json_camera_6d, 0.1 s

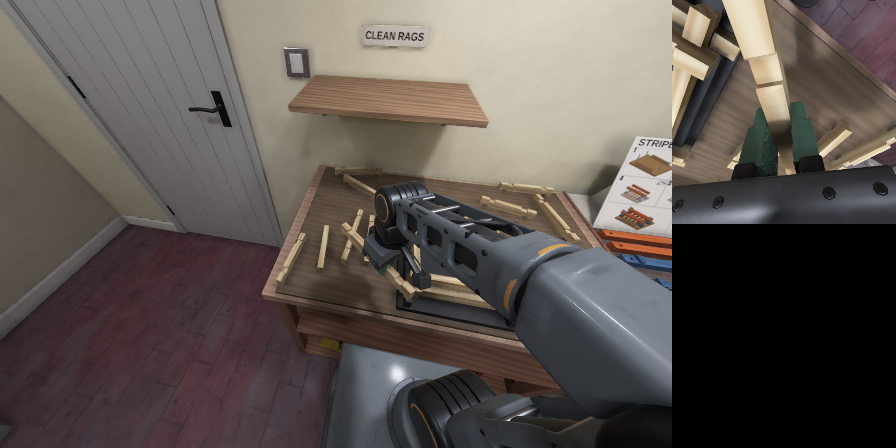R 108 92 517, -1 67 75, -83 42 -38, 15. Base. Camera 1398, 0 -67 -74
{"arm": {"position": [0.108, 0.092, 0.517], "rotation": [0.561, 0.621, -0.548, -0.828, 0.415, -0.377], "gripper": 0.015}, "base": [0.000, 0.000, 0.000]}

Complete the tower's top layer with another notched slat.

{"arm": {"position": [0.138, 0.074, 0.517], "rotation": [0.417, 0.681, -0.602, -0.909, 0.308, -0.280], "gripper": 0.000}, "base": [0.000, 0.000, 0.000]}
